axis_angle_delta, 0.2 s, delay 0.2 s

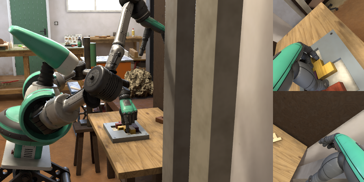R 479 -244 434, 0 0 -100, 100 0 0, 96, tips 15 -12 123, 21 106 124, 4 106 125, -13 107 122, -28 104 102. L 439 62 35, 0 -1 -100, -1 100 -1, 38, tips 15 -10 124, 15 -83 125, 6 -43 73, -10 -41 64, -22 -40 58. Base. Camera 52 -1394 584, 28 93 -24, 96 -29 0

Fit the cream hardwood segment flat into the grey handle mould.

right position: 0.0 0.0 0.0
left position: 0.0 0.0 2.0; gripper: 3.7; thumb: 0.0 0.0 0.0; index: 0.0 0.0 0.0; middle: 0.0 0.0 0.0; ring: 0.0 0.1 0.2; little: 0.0 0.0 0.1
base: 0.0 0.0 0.0
